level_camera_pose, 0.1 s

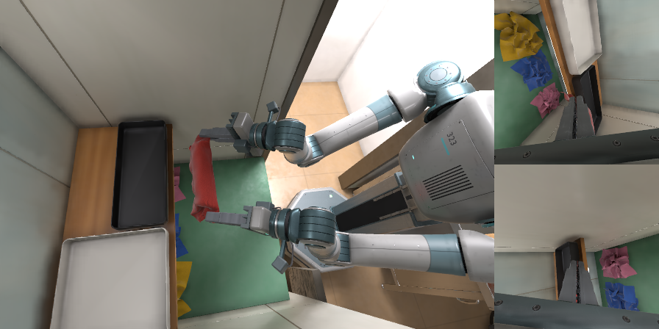R -49 621 362, -80 53 28, 50 85 -18, 3. L -16 620 123, -83 53 17, -53 -84 0, 3. Base. Camera 1850, 11 91 40, 99 -12 0
R488655341420553528550585482003 L496655281417553517447416500003 B500500500

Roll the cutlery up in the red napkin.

R488655341420553528550585482004 L496655281417553517447415500004
